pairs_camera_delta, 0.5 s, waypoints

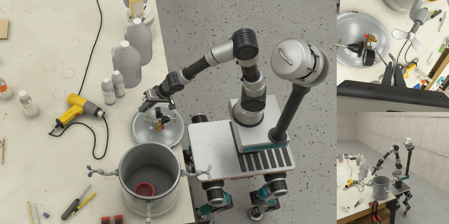R -123 -13 2057, -56 43 71, -79 -1 -62, 8. Camera 2845, 2 -52 -85

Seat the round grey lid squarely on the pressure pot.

position x=+68 y=-149 z=-124 rotation rx=+0.7 ry=+1.3 rz=-0.8 grip=-7
